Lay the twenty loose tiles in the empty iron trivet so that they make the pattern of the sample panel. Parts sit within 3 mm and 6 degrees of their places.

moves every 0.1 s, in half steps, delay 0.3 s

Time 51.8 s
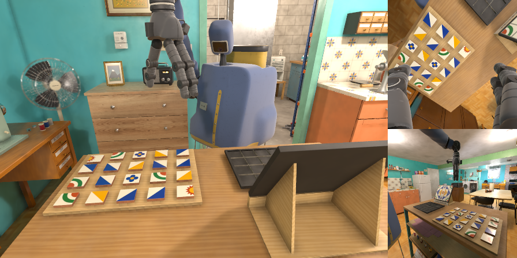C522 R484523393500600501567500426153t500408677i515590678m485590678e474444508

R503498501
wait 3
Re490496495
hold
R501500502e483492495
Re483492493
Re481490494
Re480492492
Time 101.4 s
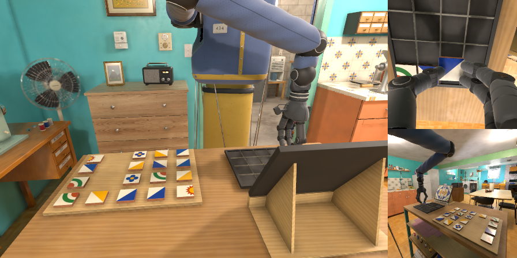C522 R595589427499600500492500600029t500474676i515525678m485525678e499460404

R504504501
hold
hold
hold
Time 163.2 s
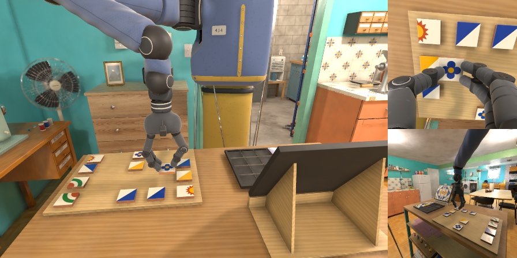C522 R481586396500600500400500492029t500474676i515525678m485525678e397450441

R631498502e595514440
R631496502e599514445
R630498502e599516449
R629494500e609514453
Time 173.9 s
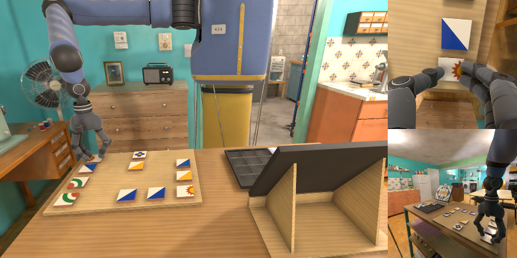C522 R402597430501600500400501492029t500474676i515525678m485524678e354461514

R566458494500516500500t500513495i500489496m500489496
R590466490500522500500e515484446
R614478487500528500500e524486421
R628486484500534500500e531496407
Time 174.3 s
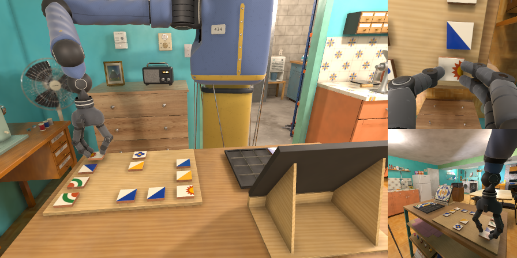C522 R406591430501600500400501495029t500474676i515525678m485525678e354459513

R632492487502534500500e539504397
R632494487502534500500e544504394
R632498487500534498500e550504395
R633498489500534498500e557506395
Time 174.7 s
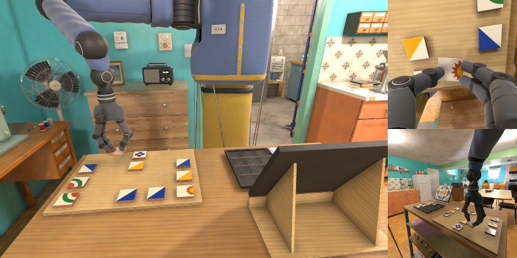C522 R429586427500600500401500516029t500474676i515524678m485524678e360457497

R632494487500534498500e566508393
R632498487500534500500e573516394
R632498487500534498500e580516398
R634496487500534498500e587514401
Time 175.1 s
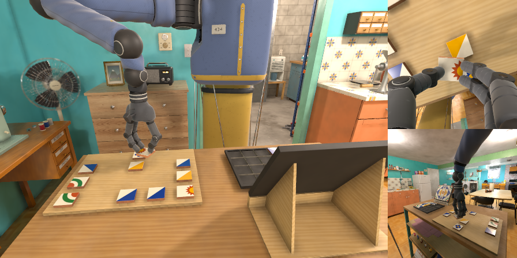C522 R458586423500600500409500541029t500474676i515524678m485524678e372457471

R633496489500534498500e594516406
R633498489500534498500e599514409
R632498487500534498500
R632494485500534498500
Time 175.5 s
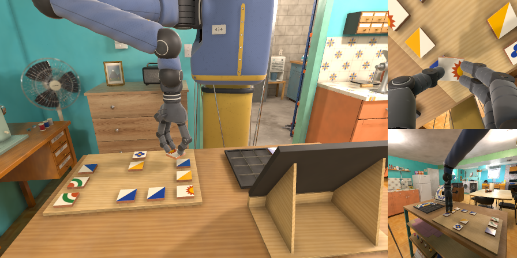C522 R483586421500600500421500561029t500474676i515524678m485524678e391459446

R633498489500534500500
R632498487500534500500e619520435
R632498487500534500500e620516443
R632498487500534498500e620510451
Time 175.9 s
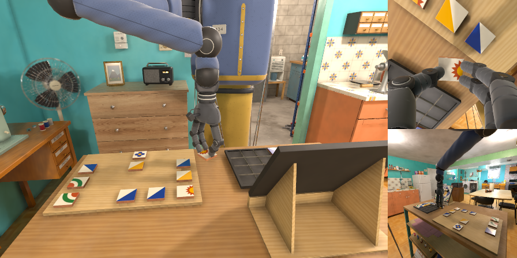C522 R513586417500600500440500580029t500474676i515524678m485524678e416463426

R623500489498532498500e620482457
R612504489498530498500e613480465
R598508491500526498500
R582514492500520498500
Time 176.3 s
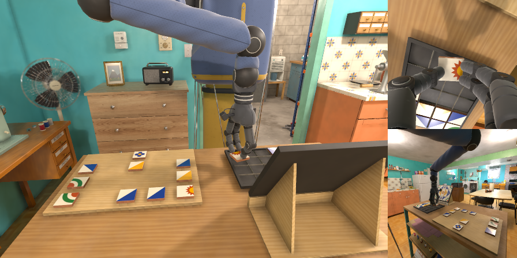C522 R545586414500600501466499594029t500474676i515524678m485524678e444465412

R560516495498514498500
R542516497498510498500e553476490
R526512498500508500500
R515506501
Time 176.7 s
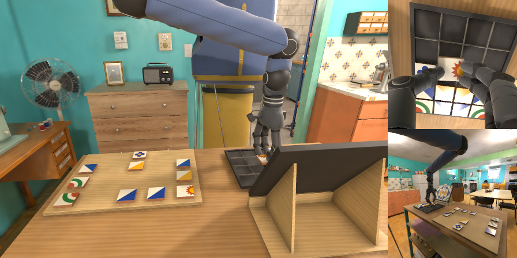C522 R565588412500600500484500599029t500474676i515524678m485524678e467465406

R505506503
hold
R500498500
hold
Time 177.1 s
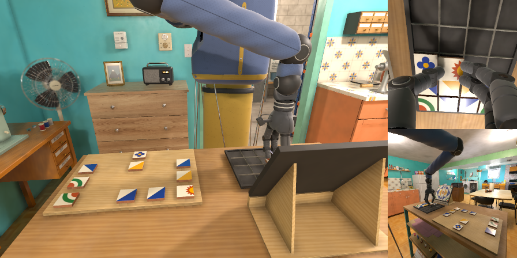C522 R574592411500600500492500600029t500474676i515524678m485524678e475463405

hold
R503502503
R503506503
R502508502
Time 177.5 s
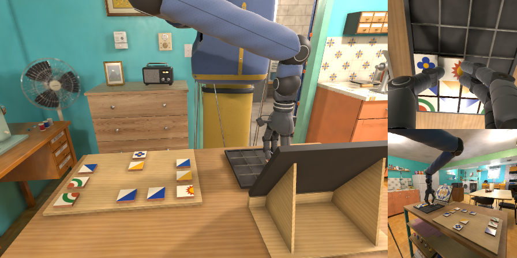C522 R574592411500600500491500600029t500474676i515524678m485524678e475463405

R502510502
R502510502
R502508502
R502504502
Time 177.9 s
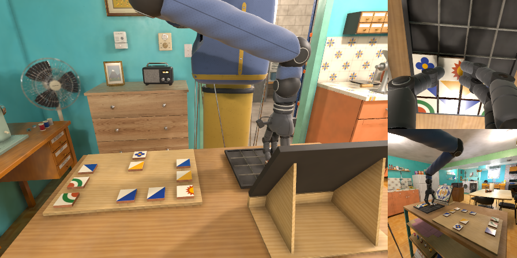C522 R574594411500600500491500600029t500474676i515524678m485524678e476464405

R503504503
hold
hold
hold
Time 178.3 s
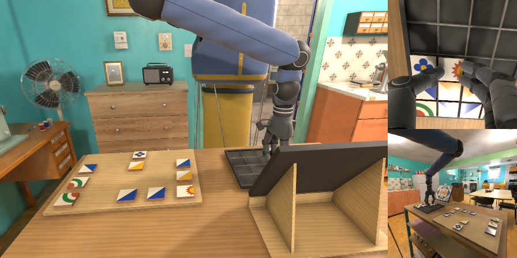C522 R574596411500600500491500600029t500474676i515524678m485524678e476466405

R502498502500502500500
Ri500491497m500491497
Rt500507497i500495498m500495498
Rt500500499i500501500m500501500
Rt500497500i500504500m500504500
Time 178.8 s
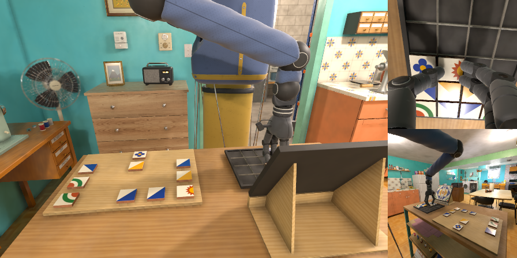C522 R574596411500600500492500600029t500474676i515524678m485524678e476466405

Rt500496501
Rt500497501
R500496502
R500490502
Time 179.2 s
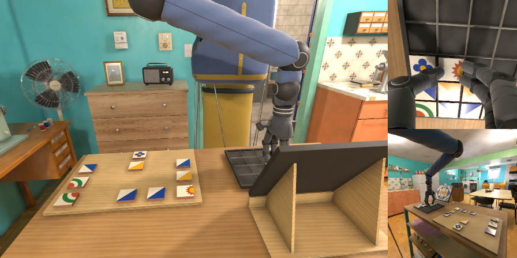C522 R574596411500600500492500600030t500473676i515525678m485525678e476466405

R496478499t500499500i500501500m500501500
R480466492
R457464483t500499500
R433468474
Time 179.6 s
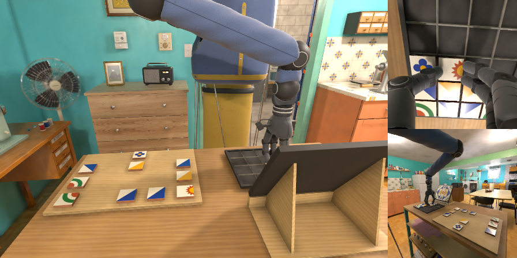C522 R574596411500600500492500600036t500470677i515528678m485528678e475466405

R411474467e410468518
R391484461
R381490455
R379494453
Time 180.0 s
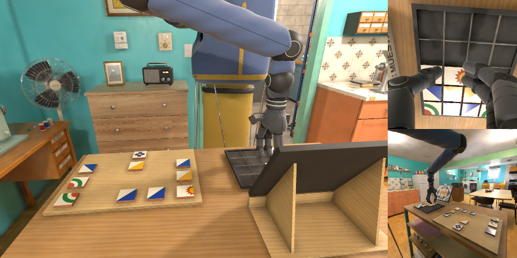C522 R564589407500600500492500600038t500469677i515529678m485529678e465460407

R379496453e398488541
R379498455e405484542
R383498454e415488541
R390500455498498500500e423492542
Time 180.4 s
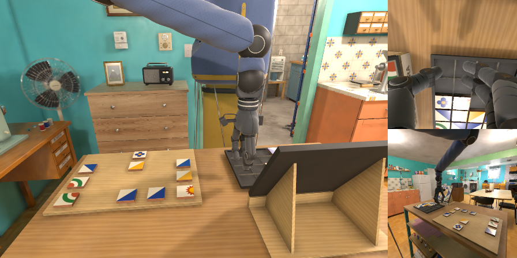C522 R538586397500600500492500600038t500469677i515529678m485529678e442455414

R398508463e433502539
R415504468e450502532
R435506475e466504522
R453510484
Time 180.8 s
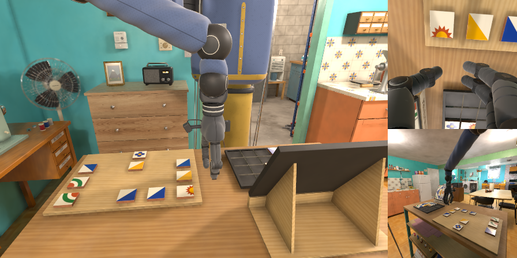C522 R515586388501600500492500600038t500469677i515529678m485529678e422452423

R471508488
R485508495
R494502499
R500500500
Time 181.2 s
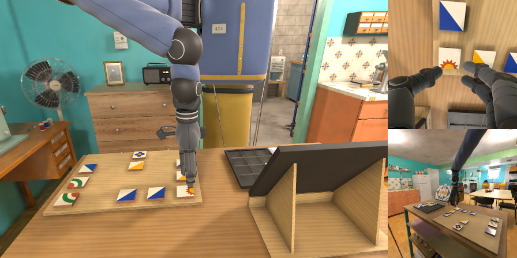C522 R496589380501600500491500600038t500469677i515529678m485529678e413452429

hold
hold
hold
R502508502
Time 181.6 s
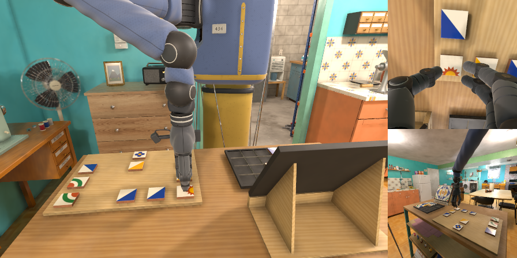C522 R494590379501600500491500600038t500469677i515529678m485529678e412453429

R502518502
R502522502
R502518502
R502512502
R502508502
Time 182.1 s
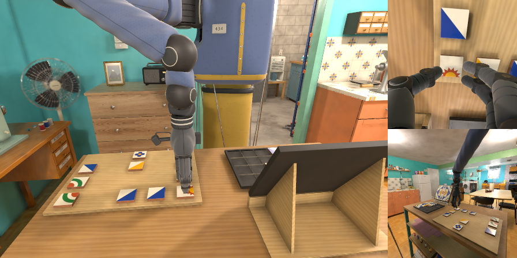C522 R494593379500600500491500600038t500469677i515529678m485529678e412455429

R502504502
hold
Rt500504500i500496500m500496500
Rt500511500i500489500m500489500
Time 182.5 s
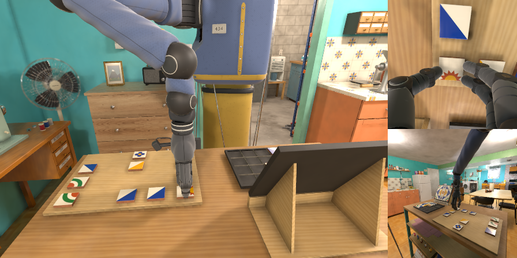C522 R494596379500600500491500600038t500469677i515529678m485529678e413457429

Rt500504499i500498500m500498500
Rt500509497i500492498m500493498
Rt500514494i500490496m500490496
Rt500515495i500489497m500489497
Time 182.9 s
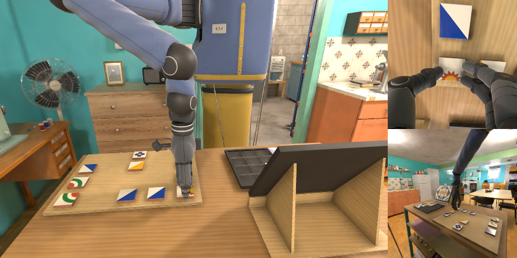C522 R494597379500600500491500600030t500474677i515526678m485526678e413457429

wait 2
R502492502
R505484503500502500500
R517470511500508500500
R531458518500516500500
R552458530500528502500e520484487
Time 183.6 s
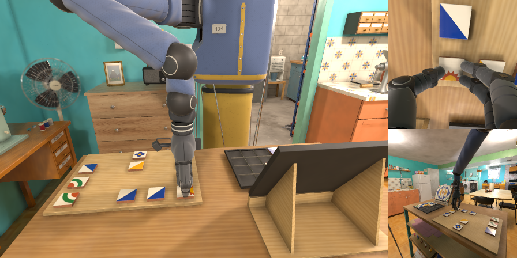C522 R494596379500600500491500600029t500474676i515525678m485525678e413457429

R573468541500540502500
R593478549500550500500
R603486557500556500500
R606492561502558500500e560522464
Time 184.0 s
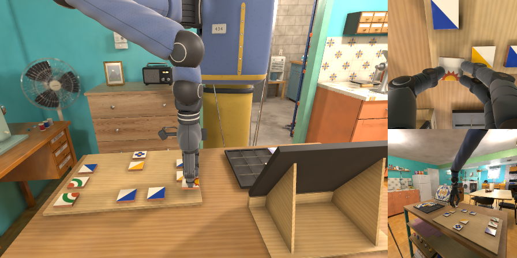C522 R500589383500600500504500600029t500474676i515525678m485525678e414454428

R608496560502560500500e568524463
R608498560500560500500e574530463
R608500562500560500500
R606498561502560500500
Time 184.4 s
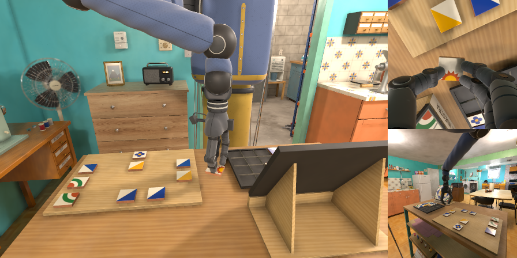C522 R518586393500600499539501592029t500474676i515525678m485525678e426457421

R606498561502558500500
R601502558500556500500
R596506553500552500500
R582512545502544498500
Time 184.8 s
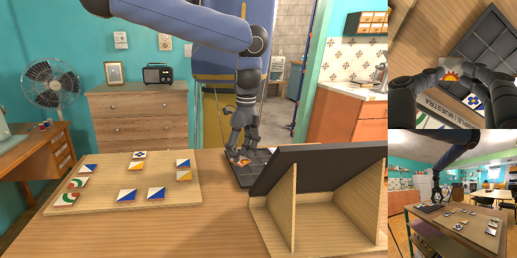C522 R545586408500600500580500560029t500474676i515525678m485525678e444464412

R565514537500536498500
R547516528500528500500e578426483
R535516521500520500500
R523510513500512500500
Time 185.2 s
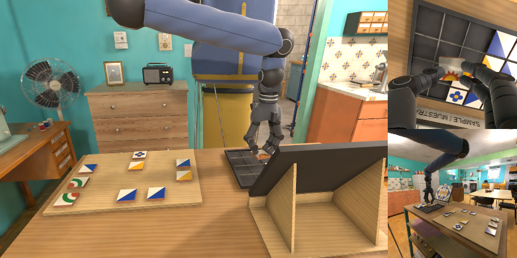C522 R565588419500600500597500525029t500474676i515525678m485525678e463472407

R510508508
R502504502502502498500
hold
R500498502500500500500
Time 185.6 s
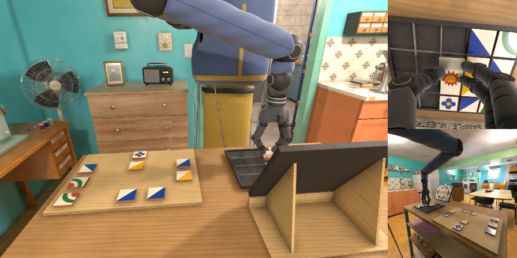C522 R573591424499600500600501509029t500475676i515525678m485525678e476464405

hold
hold
hold
hold
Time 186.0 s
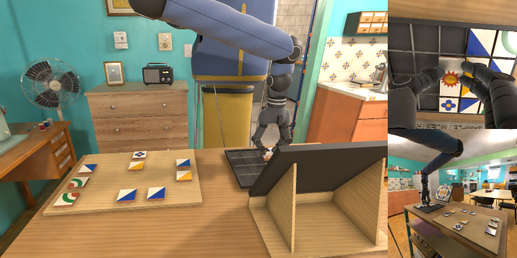C522 R573592424500600500600500508029t500475676i515525678m485525678e476465405

hold
R502500502
hold
hold
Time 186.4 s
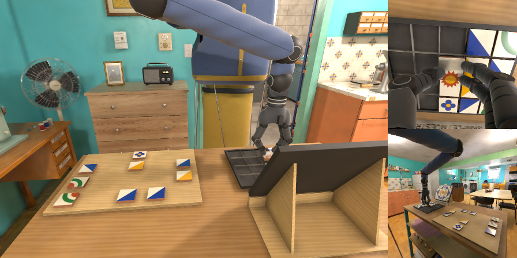C522 R573592424500600500600500509029t500475676i515525678m485525678e476465405

hold
R502502502
R502506502
R502508502
R500508502
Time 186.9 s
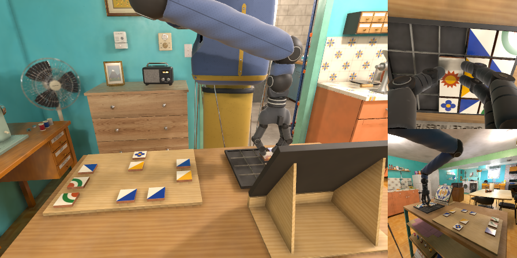C522 R573592424500600500600500509029t500475676i515525678m485525678e476465405

R500508502
R502506502498502500500
R502506502
R502504502
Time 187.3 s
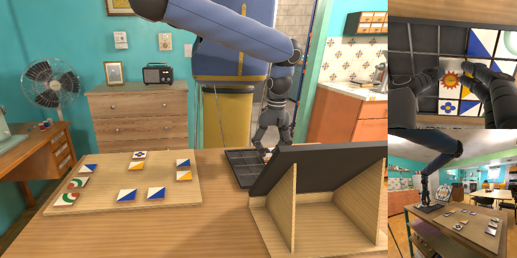C522 R573594424500600500600500509029t500475676i515525678m485525678e476467405

hold
hold
Rm500489496
Rt500510496i500492497m500492497
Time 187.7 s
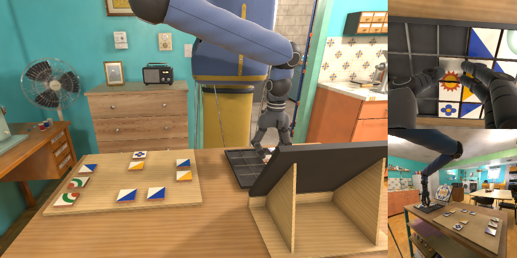C522 R573596424500600500600500508029t500474676i515525678m485525678e476468405

Rt500502499i500498499m500498499
Rt500497500i500502500m500503500
Rt500496500i500503500
Rt500496500i500504500
Ri500502500
R502492502
R498484502t500499500i500503500m500502500
R484472503i500502500
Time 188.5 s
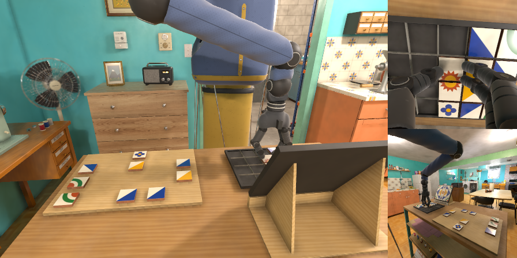C522 R573596424500600500600500508034t500471676i515527678m485527678e476468405

R466464505
R440466507e434472508
R416474510
R392480512e391480524
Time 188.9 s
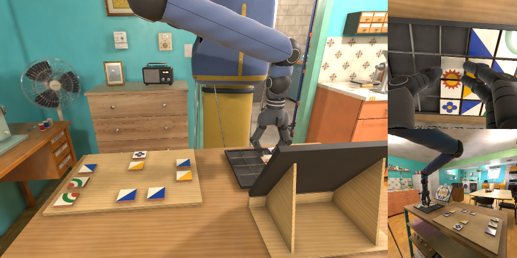C522 R572593424500600499600500508038t500469676i515529678m485529678e474466405

R378488515e375482536
R372494516e368486543
R372498516e368492554
R374496512e370488561
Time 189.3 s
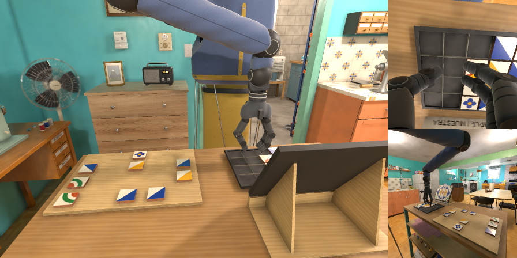C522 R557587426500600499600500508038t500469676i515530678m485529678e456460409

R374502515e370494570
R374494513e370490580
R372498514e372490590
R372502516e380492596
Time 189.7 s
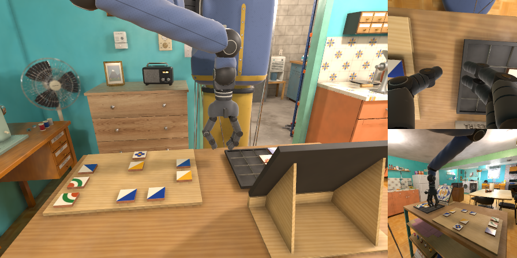C522 R524587429500600499600500508038t500469676i515530678m485529678e427457420

R374496513
R374498515500498502500
R374500515e396498621
R380498512e411494618
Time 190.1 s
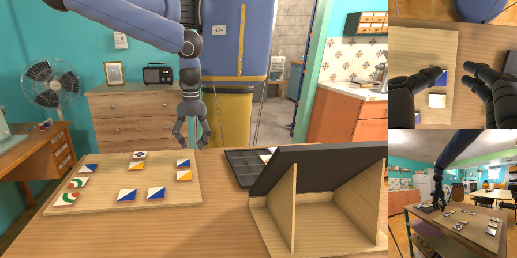C522 R496587432501600500600500508038t500469676i515530678m485529678e399455440

R388502512e425500613
R406506510
R424508511
R444508506
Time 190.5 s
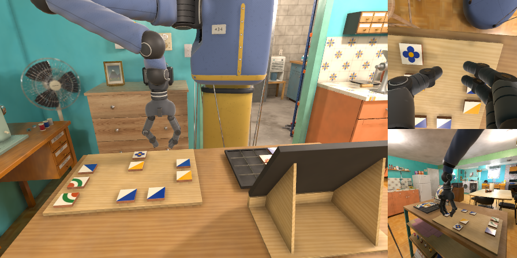C522 R467587435501600500600499509038t500469676i515530678m485529678e376454466

R462510504
R478508503
R490504502
R498500502
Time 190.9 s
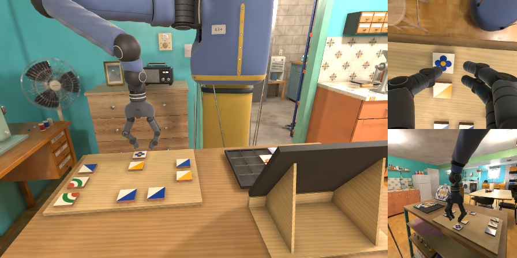C522 R451589436501600500600499509038t500469676i515530678m485529678e365455484

hold
hold
hold
R502508500e503500495
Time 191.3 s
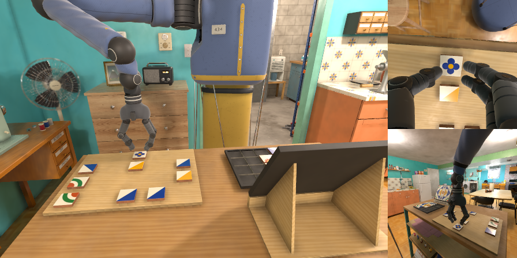C522 R446591437500600500600500509038t500469676i515530678m485529678e364456487

R502518500e503506493
R502520502
R503518503
R501514504
R500508502
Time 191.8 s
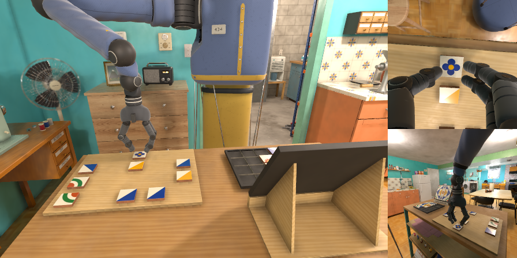C522 R446593436500600500600500509038t500469676i515530678m485529678e364457485

hold
hold
Rt500503500i500496500m500496500
Rt500511500i500489500m500489500
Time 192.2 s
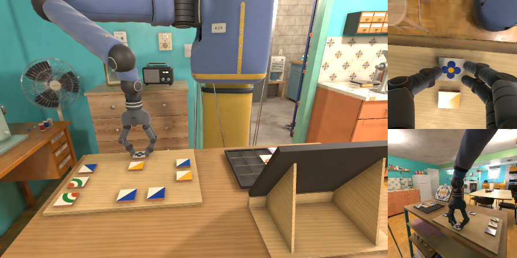C522 R446597437500600500600500509038t500469676i515530678m485529678e364459485

Rt500505499i500496499m500496499
R502500502t500510497i500492498m500491497
Rt500515494i500489496m500489496
hold
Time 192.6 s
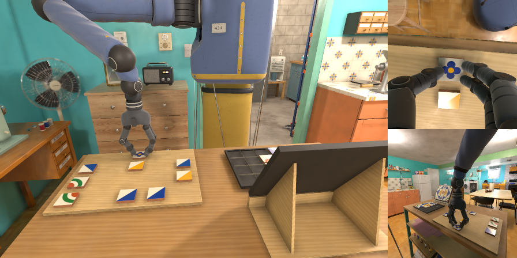C522 R446596437500600500600500509029t500474677i515525678m485525679e364459485

hold
R502494502
R504484501
R519470502
R537458502
R566460502
